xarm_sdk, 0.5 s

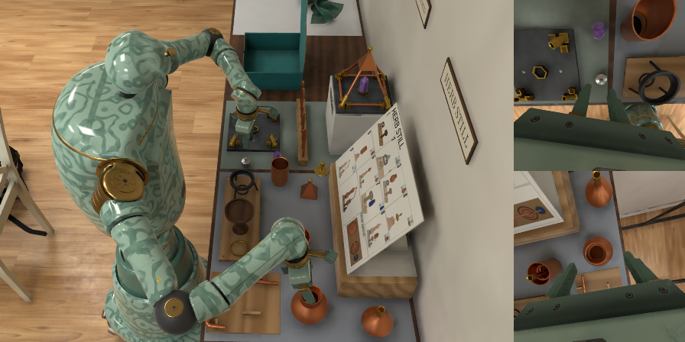R 512 -336 198, 29 0 -96, 1 -100 0, 86. L 338 236 114, 1 0 -100, -25 -97 0, 30. Base. Camera 402 -1010 1400, -2 65 -76, 100 2 -1
right.set_servo_cartesian([511.7, -336.3, 198.0, 179.9, -17.1, 0.6])
right.set_gripper_position(665)
left.set_servo_cartesian([338.2, 236.2, 113.6, -179.9, -0.4, -14.7])
left.set_gripper_position(234)
base.move(0.0, 0.0, 0.0)

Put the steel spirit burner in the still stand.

right.set_servo_cartesian([500.0, -323.1, 169.0, 179.9, -17.2, 0.6])
left.set_servo_cartesian([330.3, 231.8, 99.4, -179.9, -0.5, -14.6])
base.move(-0.1, 0.0, 0.0)
